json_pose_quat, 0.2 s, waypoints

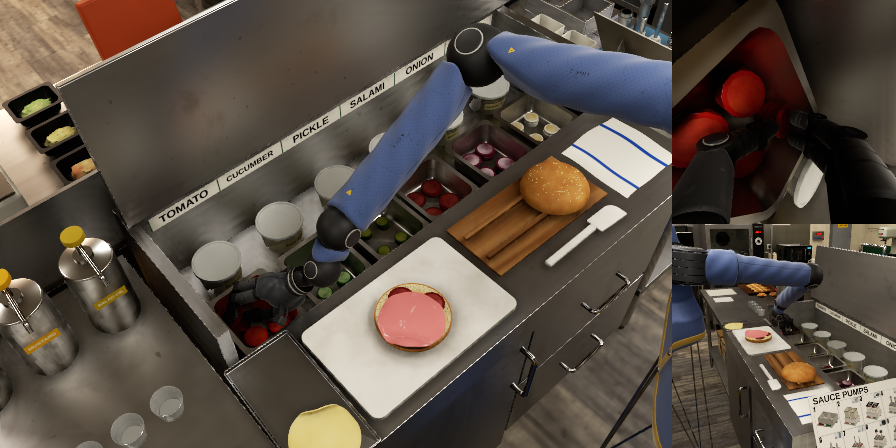R 986 39 55, 71 22 -67, 64 21 74, 12, tips 0 -18 176, 15 17 178, -15 17 178. Base. Camera 379 702 1369, 30 -57 -77, -92 -39 -7
{"arm": {"position": [0.986, 0.039, 0.055], "rotation": [0.242, 0.541, 0.738, 0.324], "gripper": 0.012, "thumb": [0.000, -0.018, 0.176], "index": [0.015, 0.017, 0.178], "middle": [-0.015, 0.017, 0.178]}, "base": [0.000, 0.000, 0.000]}

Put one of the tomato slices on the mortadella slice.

{"arm": {"position": [0.994, 0.041, 0.069], "rotation": [0.292, 0.517, 0.704, 0.391], "thumb": [0.000, -0.019, 0.176]}}
